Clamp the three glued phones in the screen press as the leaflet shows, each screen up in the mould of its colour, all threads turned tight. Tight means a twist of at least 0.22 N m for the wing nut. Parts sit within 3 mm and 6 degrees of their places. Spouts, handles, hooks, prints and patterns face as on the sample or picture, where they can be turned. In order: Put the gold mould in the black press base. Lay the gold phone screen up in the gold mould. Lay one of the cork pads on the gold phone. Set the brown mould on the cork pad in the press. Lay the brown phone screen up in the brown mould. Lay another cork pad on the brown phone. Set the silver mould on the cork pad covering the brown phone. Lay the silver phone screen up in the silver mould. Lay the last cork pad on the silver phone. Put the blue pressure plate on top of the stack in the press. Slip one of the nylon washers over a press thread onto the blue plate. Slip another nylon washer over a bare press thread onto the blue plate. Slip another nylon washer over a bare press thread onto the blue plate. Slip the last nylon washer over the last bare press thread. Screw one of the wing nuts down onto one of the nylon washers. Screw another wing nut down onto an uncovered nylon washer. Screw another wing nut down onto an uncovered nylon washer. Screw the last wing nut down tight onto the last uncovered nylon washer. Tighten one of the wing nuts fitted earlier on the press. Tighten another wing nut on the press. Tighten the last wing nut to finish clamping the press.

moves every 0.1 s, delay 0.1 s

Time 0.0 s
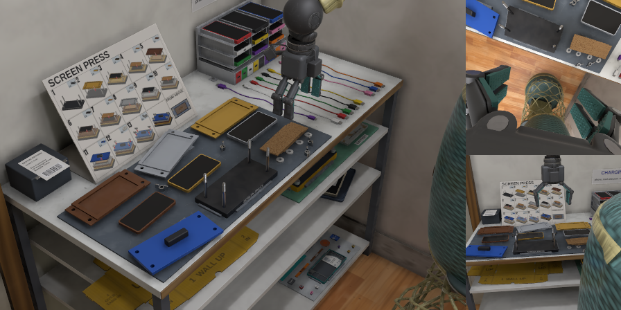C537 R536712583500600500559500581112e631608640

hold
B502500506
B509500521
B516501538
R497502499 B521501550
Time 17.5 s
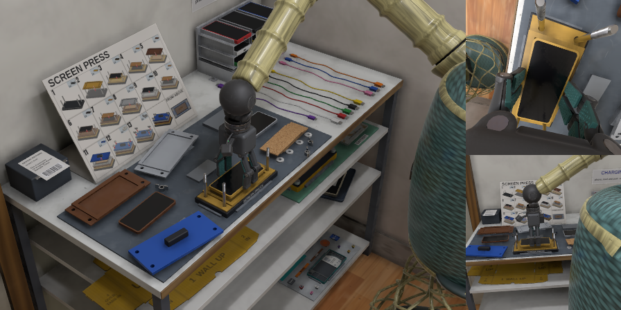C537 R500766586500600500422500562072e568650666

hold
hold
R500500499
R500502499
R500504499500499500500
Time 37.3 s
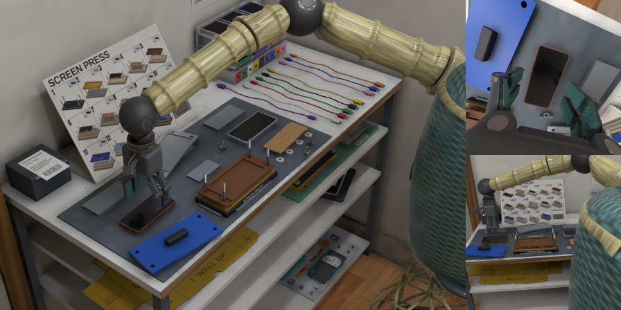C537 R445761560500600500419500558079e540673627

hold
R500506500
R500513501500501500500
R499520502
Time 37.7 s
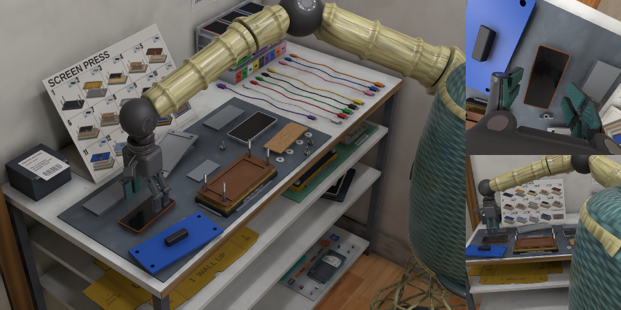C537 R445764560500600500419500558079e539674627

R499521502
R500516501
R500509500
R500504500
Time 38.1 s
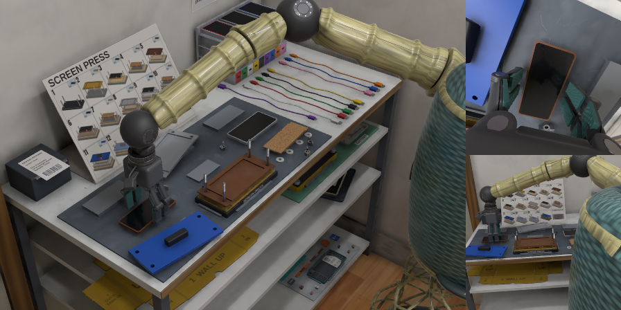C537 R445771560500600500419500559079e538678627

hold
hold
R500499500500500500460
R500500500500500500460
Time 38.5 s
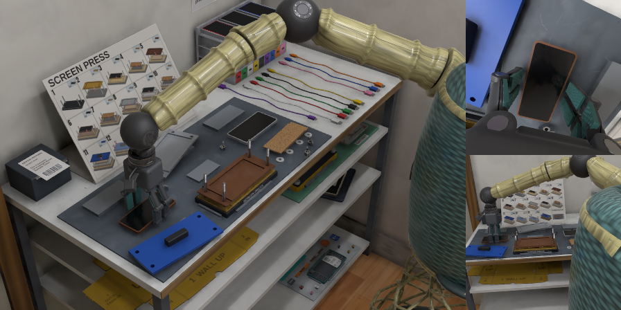C537 R445772561500600500419500559074e538678627

R500500500500500500460
R500500500500500500490
R501496500500500500490e499501502
R501489500500500500490
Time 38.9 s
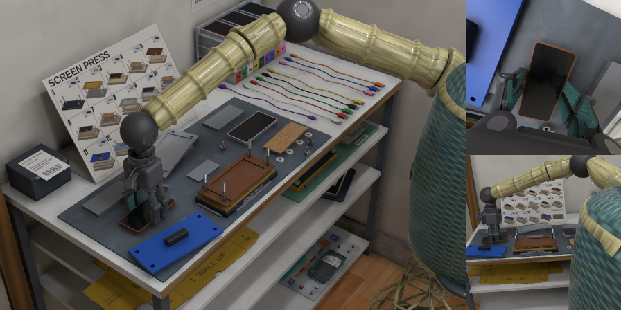C537 R445771561501600500419501559068e538678627

R504478502
R510469504
R519465508e514473516
R527464513500501500500e518470524
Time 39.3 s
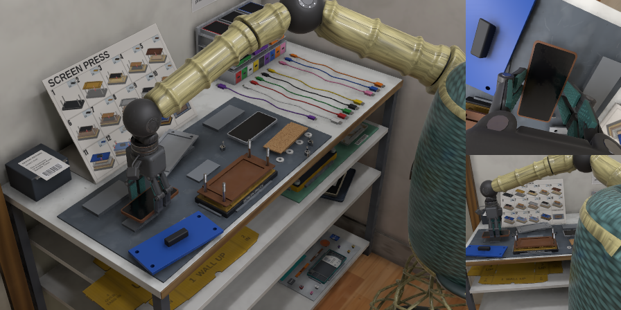C537 R451757563500600500419500559068e542669631

R534465517500501499500e522468528
R538465518500501499500e526467530
R541468519e528468531
R543473520e530471531
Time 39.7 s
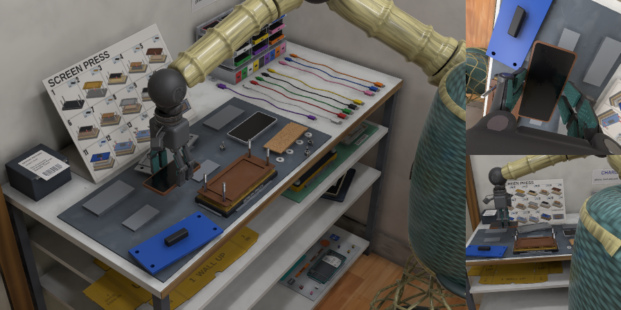C537 R465745570499600500420500560068e554654644

R545479522500501499500e530475532
R547487522
R548494522500501498500
R547500522e529487530
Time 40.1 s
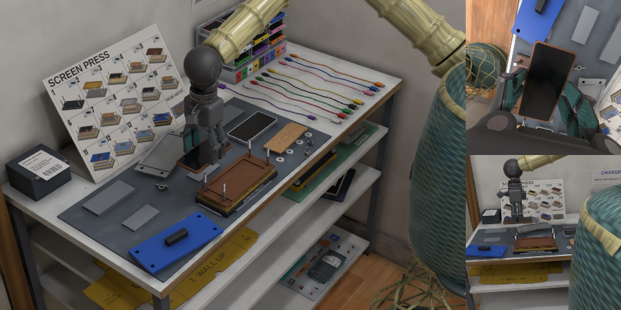C537 R486739579500600500421500561068e568644658

R540510520500501499500e523494527
R531522515e512501520
R520534509500501499500e501507511
R509543504e490513503
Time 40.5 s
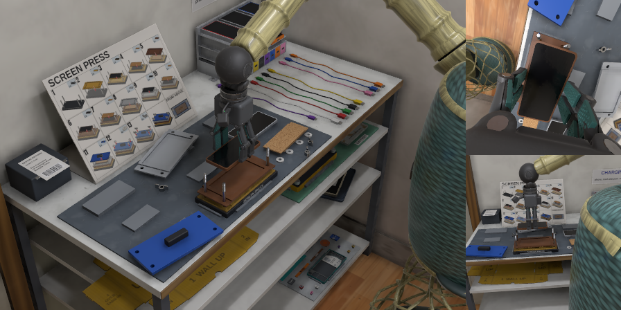C537 R500748585500600500421500562068e574643667

R502540501e487514499
R501528500e490511498
R501515500
hold
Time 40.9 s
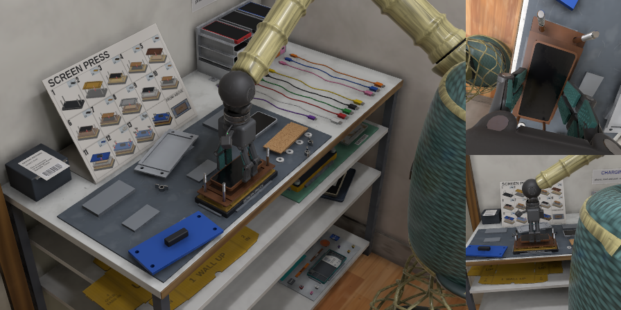C537 R501761586501600500422501562069e570648667

R500500500
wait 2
R500501500
R500502499
R500504499
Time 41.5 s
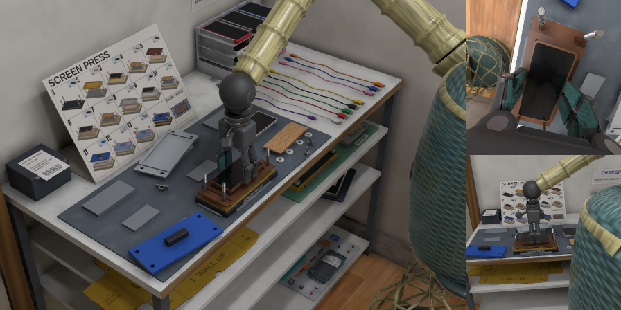C537 R501762586501600500422501562068e570649666

R499505500
R500504500
R500502500
hold
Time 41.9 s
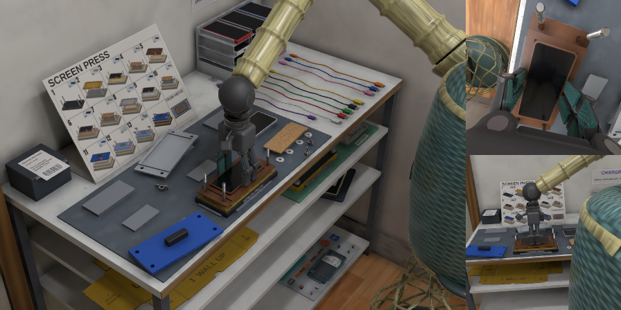C537 R500764586501600500422501562068e569649666

R500500500
hold
hold
R500500499500501500510
hold
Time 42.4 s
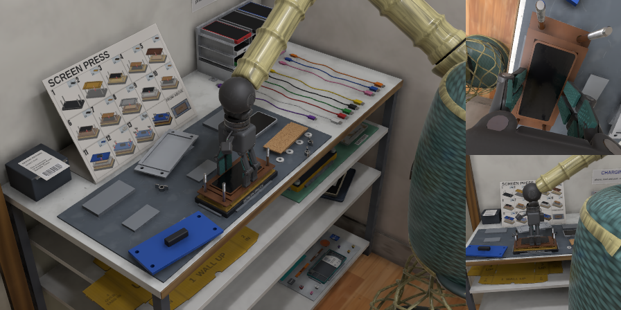C537 R500764586501600500422501562069e569649666

R500499500500500500500
hold
hold
R501494501
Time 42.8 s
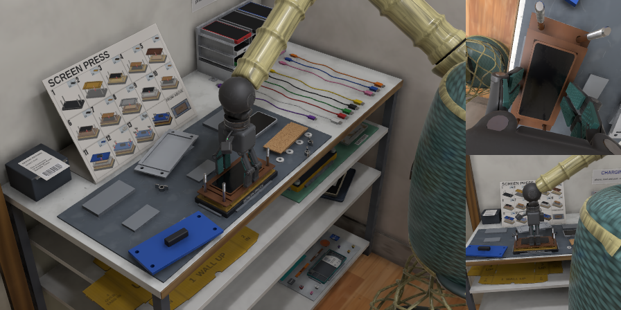C537 R500764586500600500422501562079e569649666

R503486504
R507476510e515491512
R511470515500499500489e522489517
R514469522e528488522
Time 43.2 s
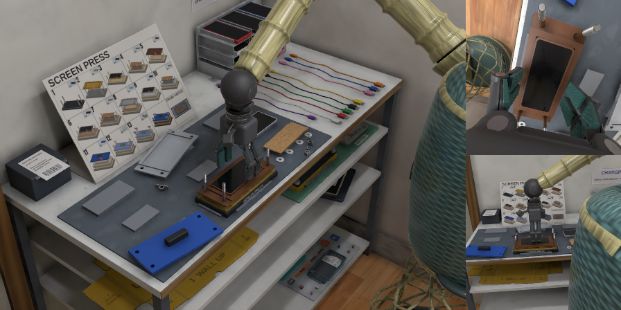C537 R503754590500600500422500562074e576645671

R518470527500499499500e532489525
R521476533500498499500e534492528
R523484536e535496530
R524495538500499500500e534501531
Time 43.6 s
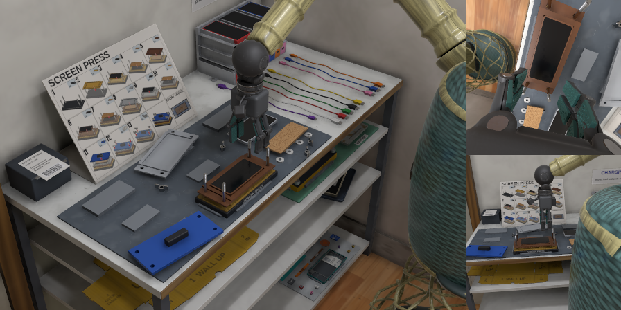C537 R511745602500600499420501560068e591641683

R525504539e532506531
R525512539501498499500e530509530
R525517539e529512529
R524521538e528514528
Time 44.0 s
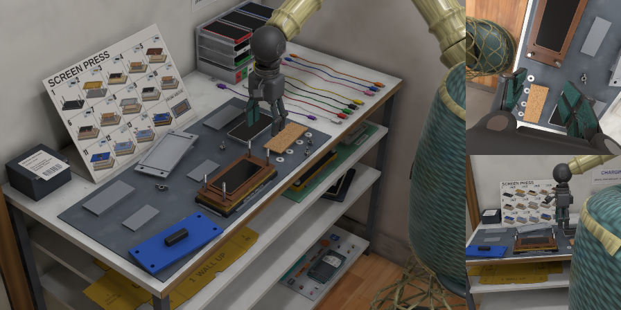C537 R522747619500600500419501558068e605645696

R523522536500499500500e527515526
R521523531500498500500e524515523
R518522526e519514518
R512517518e512510512
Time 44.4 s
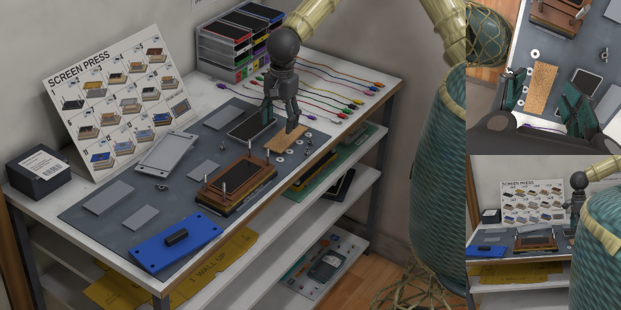C537 R532757634500600499418501557068e616652707

R507510511e507506507
R503504504
R501501501
hold
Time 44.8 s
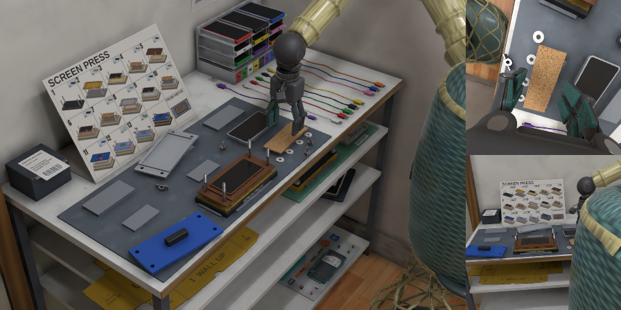C537 R535761638500600499418501557068e618654709

hold
R500505500
R500512500
R500518499
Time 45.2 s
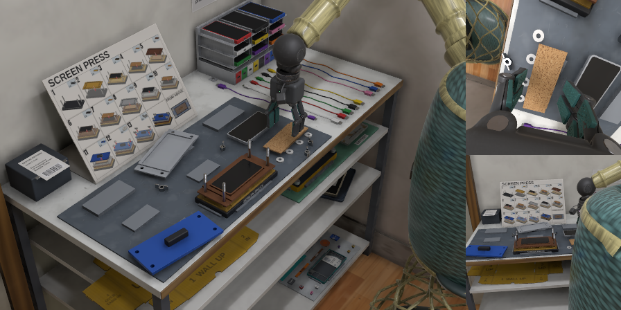C537 R535765638500600500418501557068e617655709

R500520499
R500516499e492508501
R500509500
R500504500500499500500
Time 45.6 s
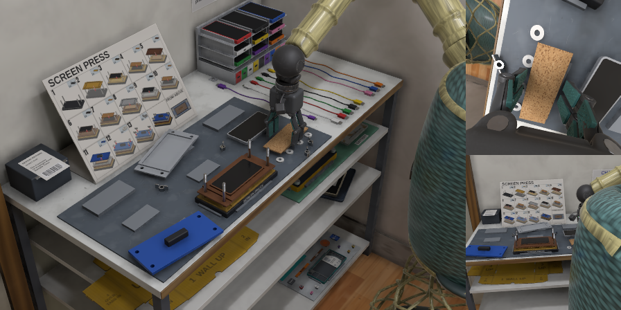C537 R535771638501600500418501557068e614657709

hold
hold
R500500500500500500460
R500500500500500500460
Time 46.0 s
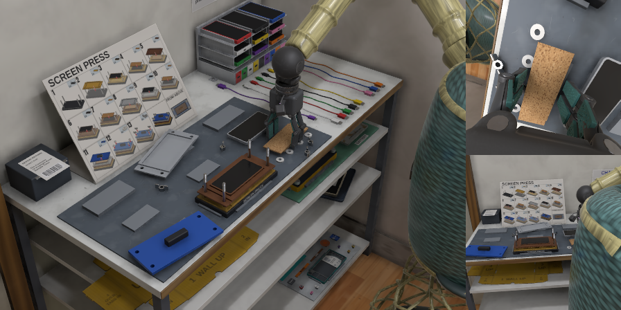C537 R535771638501600500417501556065e614657709

R500499500500500500460
R500499499500500500490
R500498499500500500490
R499492498500501500490
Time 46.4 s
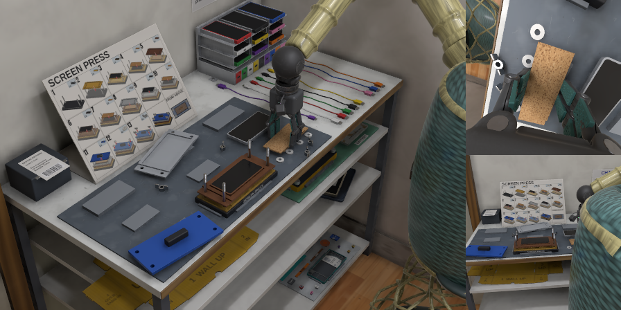C537 R535771638501600500417501556057e614657709

R497483496
R494471490e502487493
R490461484e500483489
R487457478501501500500e494480484
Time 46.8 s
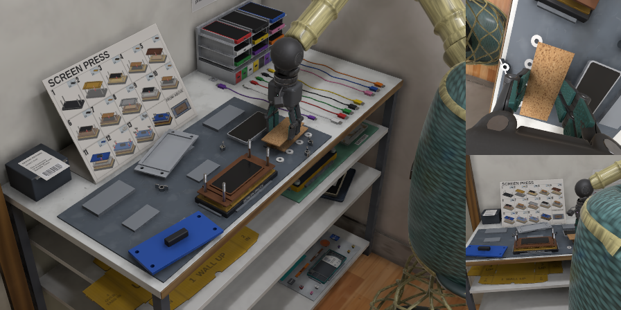C537 R532759634500600500418501557057e615652706

R483458473e489480480
R480466469500501500500e482482477
R477475465e474485473
R474486460500501500500e467488470
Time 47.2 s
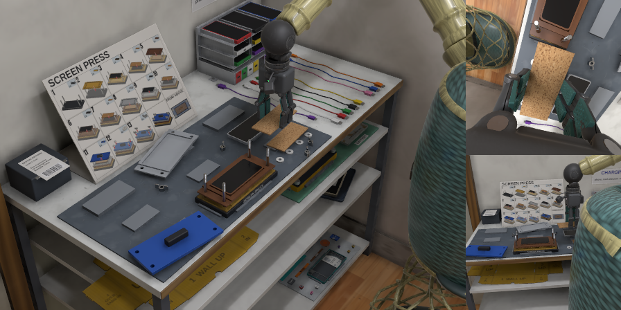C537 R522743619501600500419500558057e607643696

R472494455500502500500e461492467
R471499454
R471501455499501501500
R471503455499501501500e464500465
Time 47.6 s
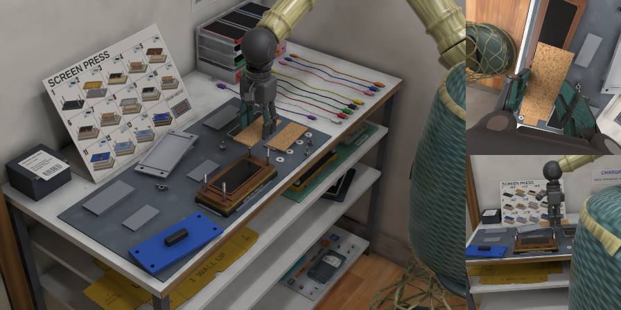C537 R511742601501600500420501560057e589640680

R474507459e465504468
R479518468500501500500e469508474
R486528478499502501500e475511481
R493537489e480515489
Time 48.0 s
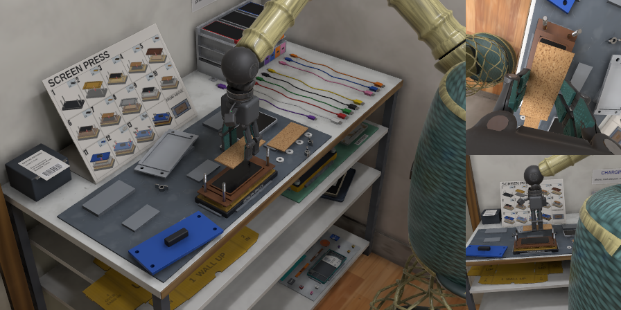C537 R501750587501600500421501562057e575643668

R497538497e484515495
R500530500e489512498
R500517500e494506499
R501507500e497503500
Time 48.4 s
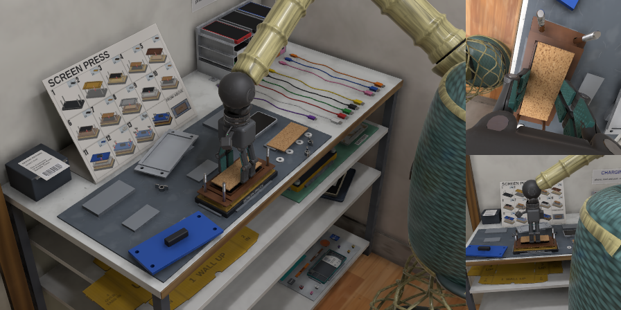C537 R500762586500600500421501562057e570648666

hold
R500500501
hold
hold
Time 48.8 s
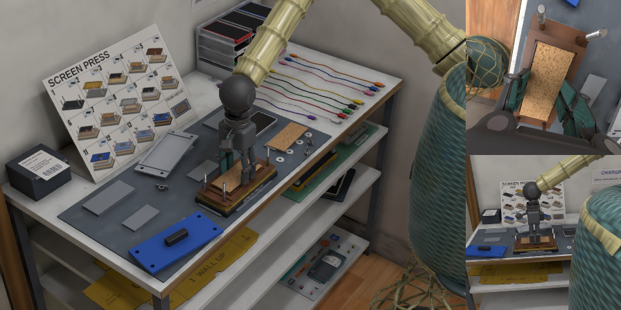C537 R500763586500600500421501562057e569648666

hold
R500500500500500500511
hold
hold
hold
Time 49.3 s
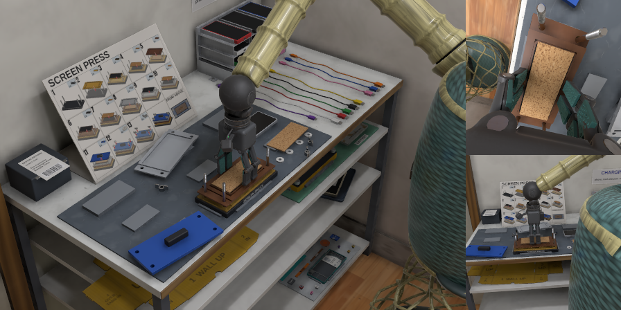C537 R500763586500600499421501562068e569648666

R499497500
R497493502
R491489507500499500500
R484487513500497500500
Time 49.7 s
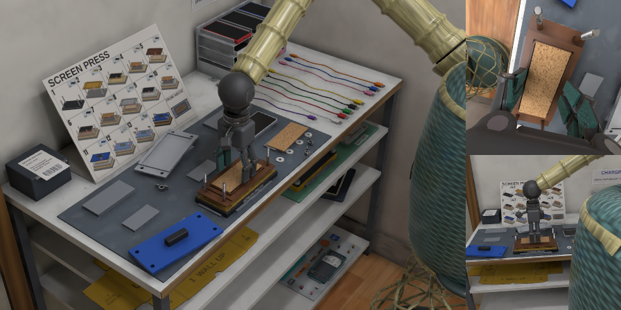C537 R498760587500600499421500561068e570648667

R476489519500496500537e499509508
R468494524501495500500e495515509
R463499528501494500500e493518508
R462502529500494500500e492519507
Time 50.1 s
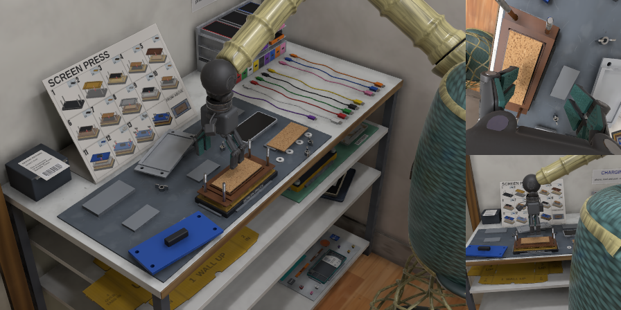C537 R483757600501600500416501554105e569654671

R462503530500494500500e491519506
R462503530500494501500e490519504
R460504530500494501500e489520502
R461504530501493501500e488520499
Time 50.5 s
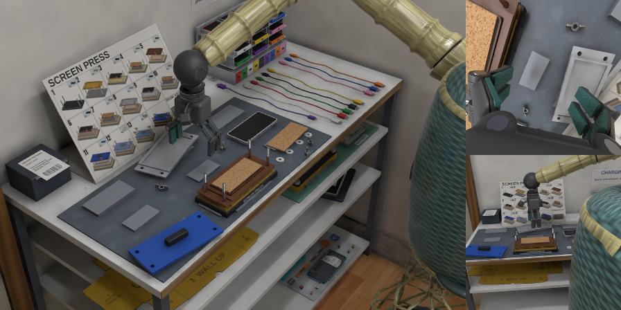C537 R469758612501600499412501547105e564663673

R464506527501494501500e487519497
R469508524501495501500e488518497
R477508518501496501500e490515497
R485506511
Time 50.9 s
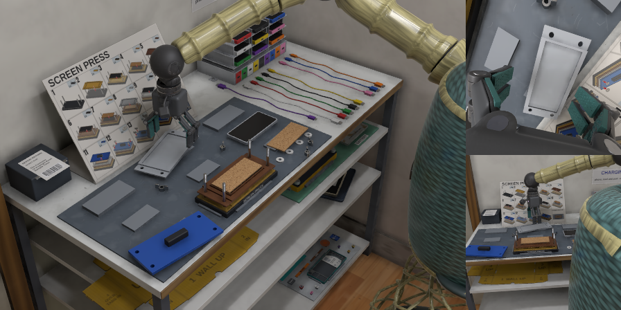C537 R455762623501600500408501540105e559671672

R491503505500499501500
hold
hold
hold
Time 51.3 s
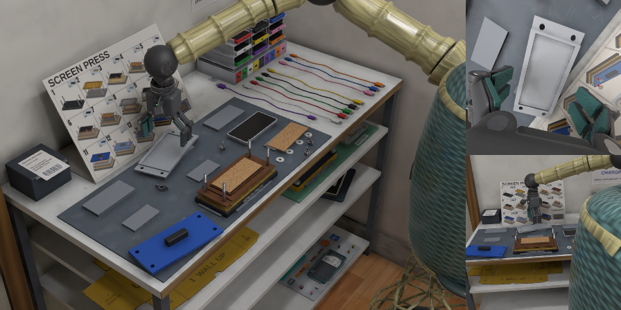C537 R453763624501600500408501539105e558673672

hold
R501507500
R501514500
R501520500
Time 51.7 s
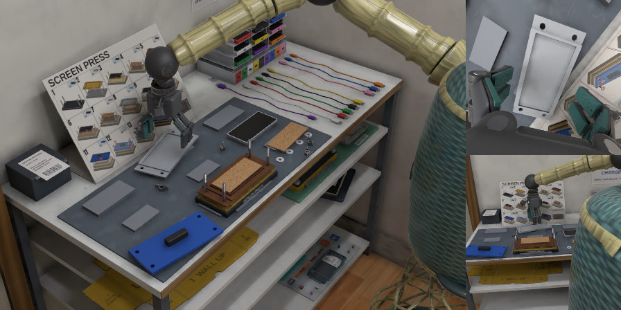C537 R453766624500600500408501539105e558674672

R501521501
R501517501
R500509500e498507502
R500504499
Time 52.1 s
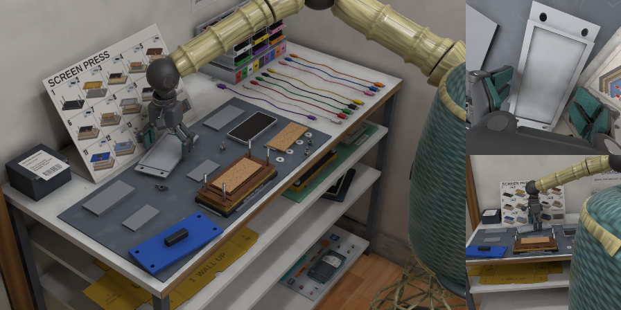C537 R453773625500600500408501539105e557677672

hold
hold
R501499500500500500460
R500499500500500500460
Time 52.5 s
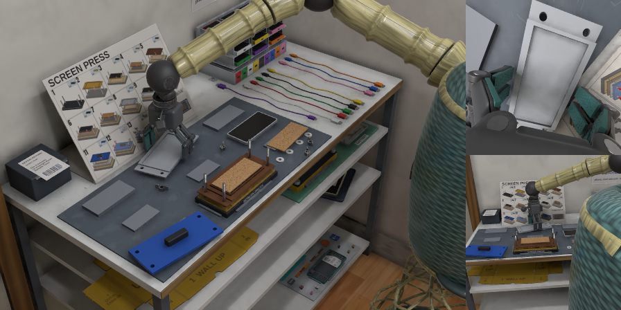C537 R454773625500600500408501539105e557677672

R500500500500500500460
R500501500500500500460
R500499499500500500490
R502494498500501500490
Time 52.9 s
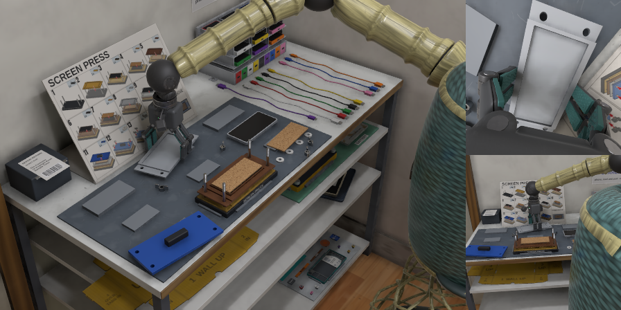C537 R454773625500600500408501539095e557677672

R505487496500501500490
R511477492500502500500
R518471487500503500500
R524468481500504500500e514475503
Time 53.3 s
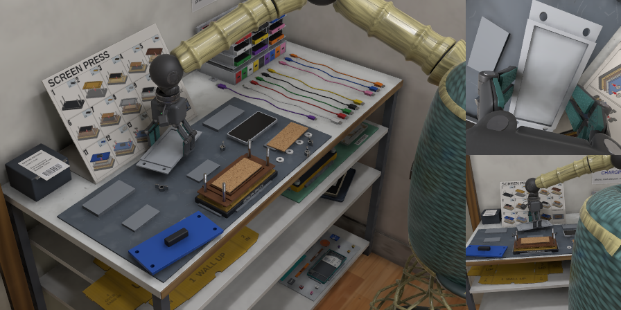C537 R458765621500600500409500542095e560670672

R529469478500505499500e515476503
R532471477500505499500e516474501
R534472475500506499500e517473499
R535475473500506499500e516474498
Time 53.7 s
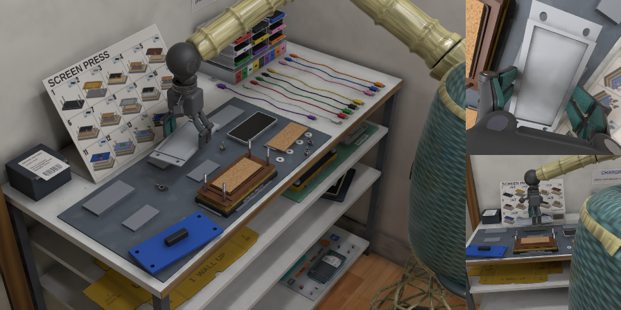C537 R472752611500600500413500549095e567658673

R535481472499505500500e515476497
R537488471499505500500e513478497
R539493471500506499500e511481496
R538498471500506499500e509484494
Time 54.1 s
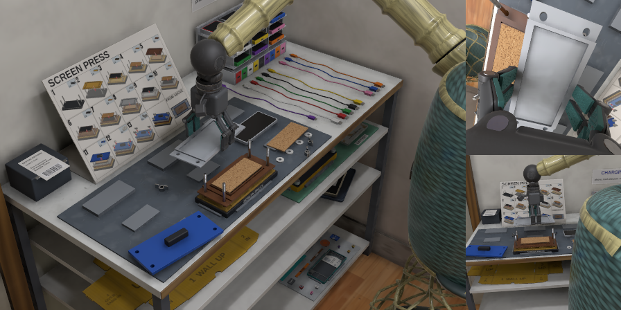C537 R488746598500600500418500557095e573648671

R535504473499505499500
R529508478499504499500
R521510484
R512510491500501500500
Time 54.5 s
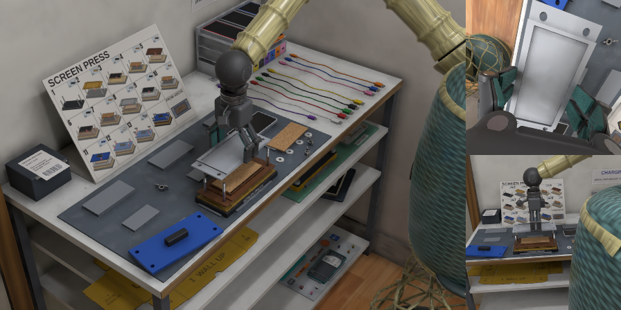C537 R500750588501600500421501561095e575643668

R505507496500501500500
hold
R500500500
hold
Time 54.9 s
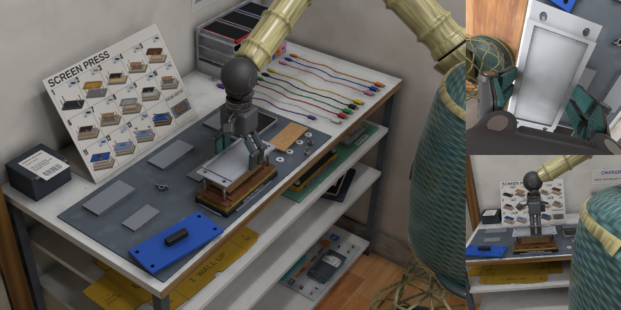C537 R502752587501600500422501562095e575643667

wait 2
R501501500
R501504500e498504503
R500507499
R500513500
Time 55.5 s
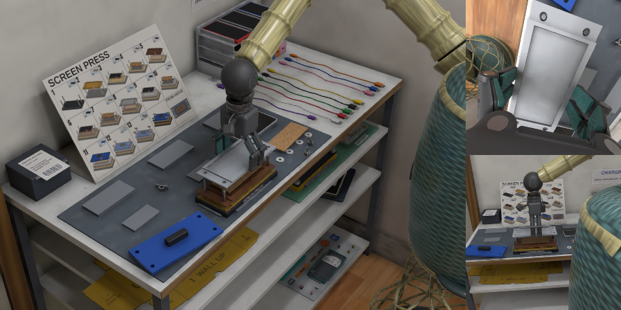C537 R502753587501600500421500562095e574644668

R500518500
R500518499
R500516500
R501511500e495507501
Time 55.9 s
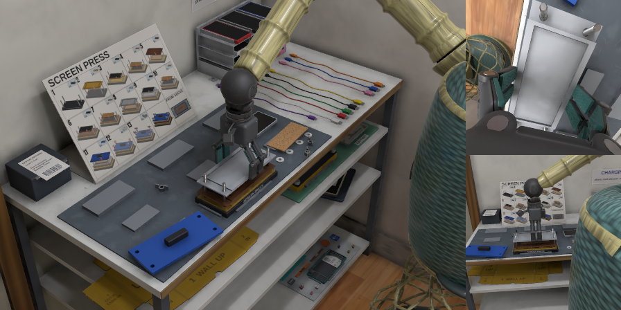C537 R502761587501600500421501562095e571647667

R501505499
R500501500
R500500500
hold
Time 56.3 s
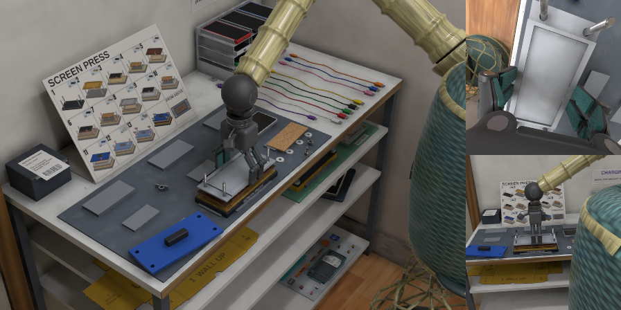C537 R502763587500600500422500562095e570648667

hold
R500501499500500500510
hold
hold
hold
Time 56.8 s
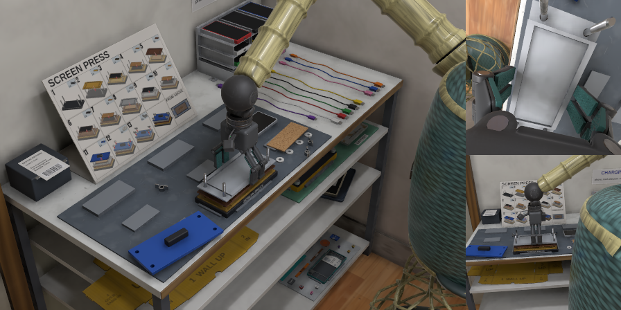C537 R502764587500600500422500562105e570648667

R500496500
R500489500
R501481504
R502475510
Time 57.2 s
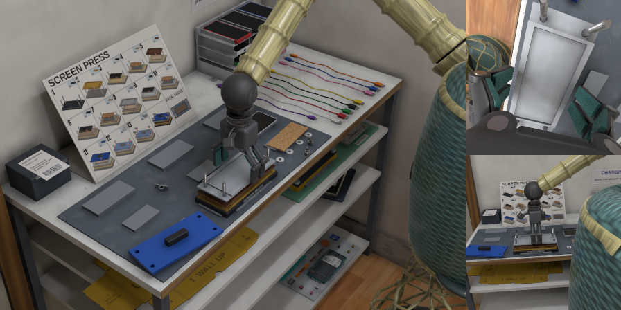C537 R502760587500600500421500562105e572646668

R503473520500500500480e520493517
R505475530e524496524
R507481539e527497528
R507485545e529499530
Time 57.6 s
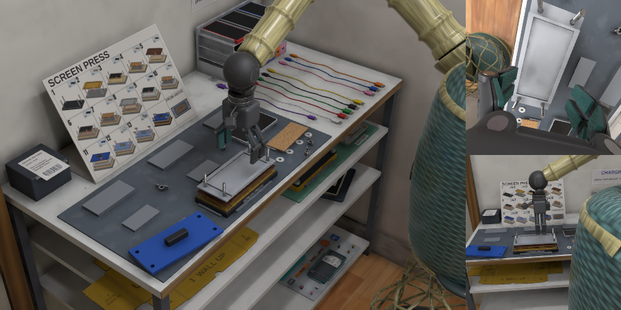C537 R504749600500600500421500562085e583644677

R507492548e528504531
R507500549e527508531
R508506550e525510529
R508511549e523512527
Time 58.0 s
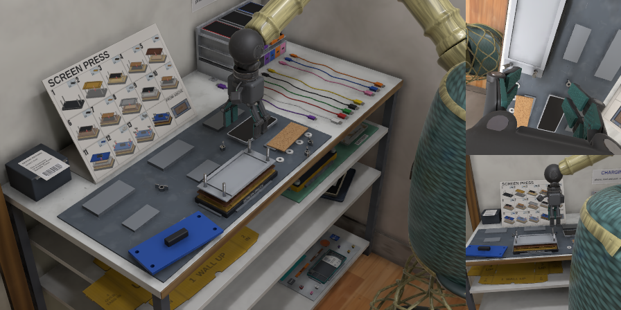C537 R507747619500600499421500562085e596647691

R508515548e522514526
R508518548e522515525
R507519544e519515522
R506521539e515515519
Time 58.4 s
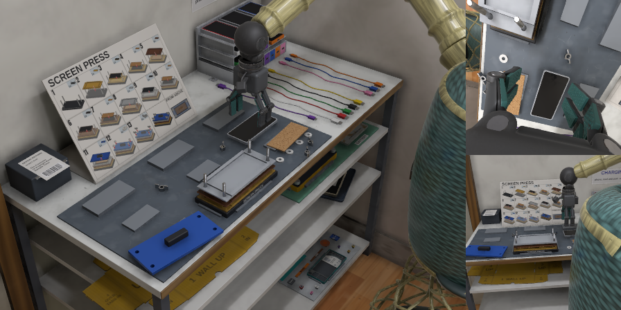C537 R511754641500600499421501562085e606653703

R504518530e511512514
R503512519e507508508
R502506510
hold
